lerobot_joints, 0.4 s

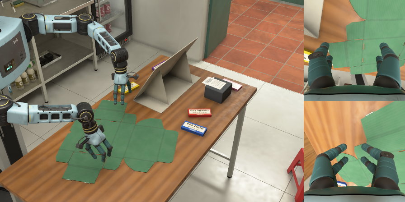R joints 83 34 -95 66 79 -68 -125, 636 -233 896, 24 -3 -97, -91 33 -24, 32, tips 19 -25 131, 19 24 130, -19 24 130, -19 -24 130. L joints 85 35 -96 73 -88 71 -49, 582 171 905, 8 -15 -99, 5 -99 16, 112, tips 19 66 131, 19 -66 131, -19 -66 131, -19 66 131. Torso joints 714. Base. Camera 1140 -1170 1984, -23 76 -61, 96 29 0
{"right_j1.pos": 83.0, "right_j2.pos": 33.6, "right_j3.pos": -95.3, "right_j4.pos": 65.9, "right_j5.pos": 78.6, "right_j6.pos": -68.1, "right_j7.pos": -125.2, "right_grip.pos": 29, "right_thumb_x.pos": 18.6, "right_thumb_y.pos": -24.6, "right_thumb_z.pos": 130.7, "right_index_x.pos": 18.6, "right_index_y.pos": 23.9, "right_index_z.pos": 130.5, "right_middle_x.pos": -18.6, "right_middle_y.pos": 23.9, "right_middle_z.pos": 130.5, "right_ring_x.pos": -18.6, "right_ring_y.pos": -23.9, "right_ring_z.pos": 130.5, "left_j1.pos": 84.8, "left_j2.pos": 34.8, "left_j3.pos": -96.1, "left_j4.pos": 73.3, "left_j5.pos": -87.6, "left_j6.pos": 71.0, "left_j7.pos": -48.8, "left_grip.pos": 100, "left_thumb_x.pos": 18.6, "left_thumb_y.pos": 66.1, "left_thumb_z.pos": 131.0, "left_index_x.pos": 18.6, "left_index_y.pos": -66.1, "left_index_z.pos": 131.0, "left_middle_x.pos": -18.6, "left_middle_y.pos": -66.1, "left_middle_z.pos": 131.0, "left_ring_x.pos": -18.6, "left_ring_y.pos": 66.1, "left_ring_z.pos": 131.0, "t1.pos": 713.5, "forward.pos": 0.0, "left.pos": 0.0, "turn_left.pos": 0.0}

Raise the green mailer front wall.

{"right_j1.pos": 76.8, "right_j2.pos": 32.0, "right_j3.pos": -95.2, "right_j4.pos": 57.4, "right_j5.pos": 78.2, "right_j6.pos": -57.2, "right_j7.pos": -150.2, "right_grip.pos": 32, "right_thumb_x.pos": 18.6, "right_thumb_y.pos": -26.0, "right_thumb_z.pos": 130.9, "right_index_x.pos": 18.6, "right_index_y.pos": 26.1, "right_index_z.pos": 130.7, "right_middle_x.pos": -18.6, "right_middle_y.pos": 26.1, "right_middle_z.pos": 130.7, "right_ring_x.pos": -18.6, "right_ring_y.pos": -26.1, "right_ring_z.pos": 130.7, "left_j1.pos": 76.8, "left_j2.pos": 25.8, "left_j3.pos": -95.1, "left_j4.pos": 56.0, "left_j5.pos": -87.0, "left_j6.pos": 62.7, "left_j7.pos": -57.0, "left_grip.pos": 100, "left_thumb_x.pos": 18.6, "left_thumb_y.pos": 66.1, "left_thumb_z.pos": 131.0, "left_index_x.pos": 18.6, "left_index_y.pos": -66.1, "left_index_z.pos": 131.1, "left_middle_x.pos": -18.6, "left_middle_y.pos": -66.1, "left_middle_z.pos": 131.0, "left_ring_x.pos": -18.6, "left_ring_y.pos": 66.1, "left_ring_z.pos": 131.0, "t1.pos": 713.6, "forward.pos": 0.0, "left.pos": -0.1, "turn_left.pos": 0.0}
